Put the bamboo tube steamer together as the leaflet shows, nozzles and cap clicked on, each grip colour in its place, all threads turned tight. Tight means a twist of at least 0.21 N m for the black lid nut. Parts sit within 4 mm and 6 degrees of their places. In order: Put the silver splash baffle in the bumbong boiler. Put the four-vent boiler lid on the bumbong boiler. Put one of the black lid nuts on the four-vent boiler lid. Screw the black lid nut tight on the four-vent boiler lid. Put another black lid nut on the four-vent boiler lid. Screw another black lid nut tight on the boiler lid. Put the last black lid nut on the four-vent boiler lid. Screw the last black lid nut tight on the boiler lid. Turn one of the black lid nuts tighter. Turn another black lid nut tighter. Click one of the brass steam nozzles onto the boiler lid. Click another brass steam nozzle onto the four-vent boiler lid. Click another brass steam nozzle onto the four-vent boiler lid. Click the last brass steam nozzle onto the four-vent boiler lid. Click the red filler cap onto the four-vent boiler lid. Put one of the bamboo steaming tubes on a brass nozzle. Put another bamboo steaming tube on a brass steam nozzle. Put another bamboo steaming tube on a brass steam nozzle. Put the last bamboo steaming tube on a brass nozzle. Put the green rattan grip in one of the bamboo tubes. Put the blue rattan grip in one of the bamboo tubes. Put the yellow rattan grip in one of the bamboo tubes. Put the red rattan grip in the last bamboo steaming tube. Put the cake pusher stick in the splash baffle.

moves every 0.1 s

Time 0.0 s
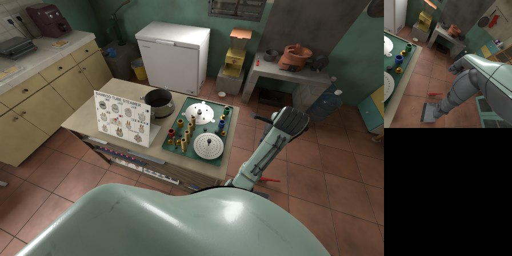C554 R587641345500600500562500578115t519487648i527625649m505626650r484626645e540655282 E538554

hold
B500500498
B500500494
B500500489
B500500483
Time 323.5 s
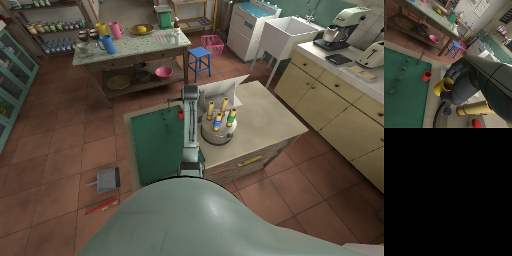C554 R495660409500600506502494600034t519529649i531582650m508581650r487552567e498651302 E491554

R534462498501506500500
R537465498502506500500
R538466498502506500500
R538467497502506499500
R538468497502506499500
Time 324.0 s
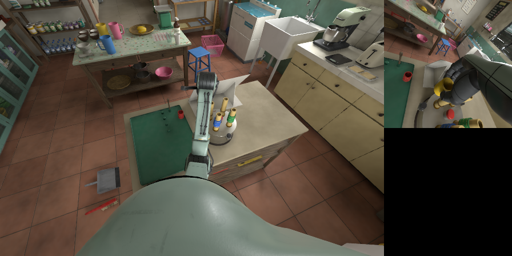C554 R516641408501599510513490599034t519529649i531582650m508581650r487552567e506646309 E491554

R537471498501505499500
R534475498501505499500
R524489498501504500500
R513502499
R504506500
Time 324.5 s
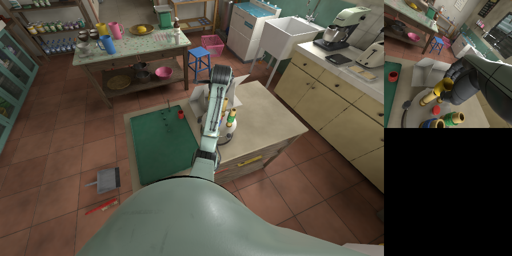C554 R529634407502599512519488597034t519529649i531582650m508581650r487552567e513642312 E491554

hold
hold
hold
hold
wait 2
R501504500
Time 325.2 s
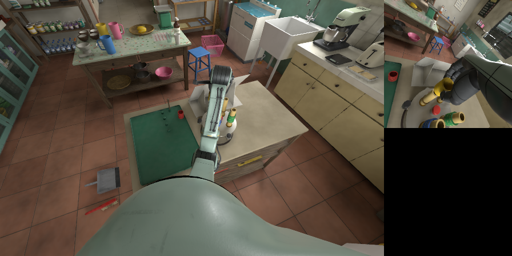C554 R529635407502599512519488597034t519529649i531582650m508581650r487552567e513643312 E491554

R501509499501500500500
R501513499
R500513500
R500511500
R500507500
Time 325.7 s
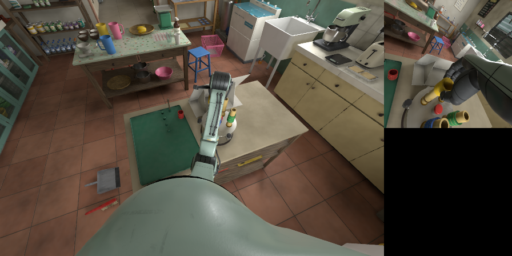C554 R529641407502599513519487597034t519529649i531582650m508581650r487552567e512646308 E491554

R500505501
R500504503499500500500
R501504504497500501500
R501504504494500502500
R501506504492500502500
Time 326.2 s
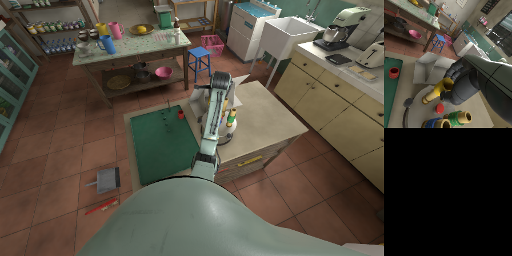C554 R530643409501600508519492598034t519529649i531582650m508581650r487552567e513644310 E491554

R501510503493500501500
R500517502496500500500
R499523500
R500528499
R501529500
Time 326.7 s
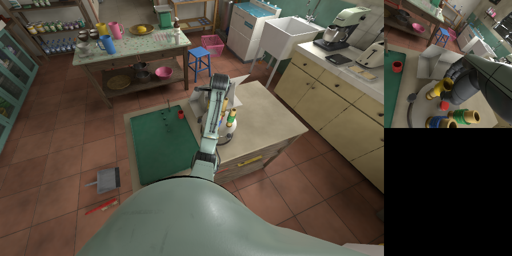C554 R530654409500600500519500598034t519529649i531582650m508581650r487552567e513645309 E491554

R501528500
R500523500
R500516500
R500510500
hold
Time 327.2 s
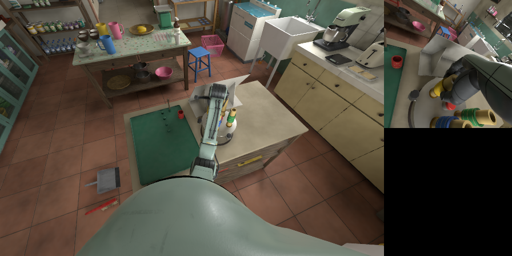C554 R530665409500600501519499598034t519529649i531582650m508581650r487552567e512648304 E491554

hold
R500500500
hold
Rt502524494i498488497m500489497
Rt501508498i499496499m500496499
Rt500499500i500501500m500501500
hold
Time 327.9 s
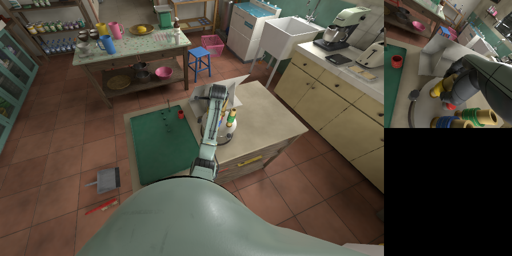C554 R530665409500600501519499598037t519527649i531584650m508582650r487552567e511648304 E491554

Ri500501500
Rt500499500m500501500
Rt500498500i500503500m500503500
Rt500495500i499506500m500508500r500499503
Rr500499506
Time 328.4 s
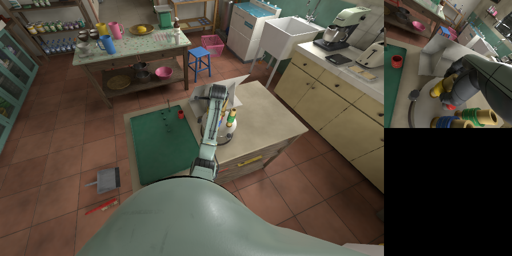C554 R530666409500600501519499598046t519523649i531589650m508588650r487551569e511648304 E491554

Rt500498500i500502500m500504500r500499507
Rr500499507
Rt500501500i500499500m500499500r500499506
Rr500498505
hold
